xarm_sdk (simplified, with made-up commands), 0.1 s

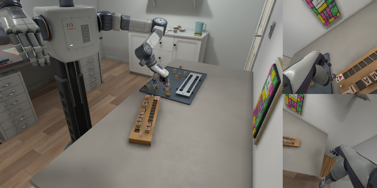R 469 -328 1261, 0 0 -100, 100 0 0, 96, tips 15 -12 123, 21 106 124, 4 106 125, -13 107 122, -28 104 102. L 525 228 964, 0 0 -100, -87 -49 0, 16, tips 16 -25 124, 15 -68 125, 7 -43 74, -10 -41 66, -21 -40 59. Base. Camera 1046 -487 1434, -59 63 -50, 73 69 1
right.set_servo_cartesian([469.2, -327.6, 1261.4, 180.0, -0.1, 90.0])
right.set_gripper_position(850)
right.move_thumb(14.9, -12.0, 123.1)
right.move_index(21.1, 105.6, 124.2)
right.move_middle(3.9, 106.3, 125.3)
right.move_ring(-12.5, 106.7, 121.6)
right.move_little(-28.1, 104.4, 102.2)
left.set_servo_cartesian([525.3, 227.7, 964.0, -179.9, -0.2, -61.0])
left.set_gripper_position(140)
left.move_thumb(15.6, -25.0, 124.2)
left.move_index(15.3, -68.2, 125.2)
left.move_middle(6.7, -43.5, 74.1)
left.move_ring(-9.5, -40.7, 66.1)
left.move_little(-21.1, -39.5, 59.2)
base.move(0.0, 0.0, 0.0)

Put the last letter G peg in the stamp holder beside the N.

right.set_servo_cartesian([469.3, -327.9, 1261.4, 180.0, 0.0, 90.0])
left.set_servo_cartesian([507.8, 284.0, 963.1, -179.9, -0.2, -61.5])
left.set_gripper_position(137)
left.move_thumb(16.0, -24.5, 124.2)
left.move_index(15.8, -67.7, 125.2)
left.move_middle(6.6, -43.0, 73.6)
left.move_ring(-9.6, -40.8, 65.4)
left.move_little(-21.7, -39.6, 58.5)
base.move(0.0, -0.1, 0.0)
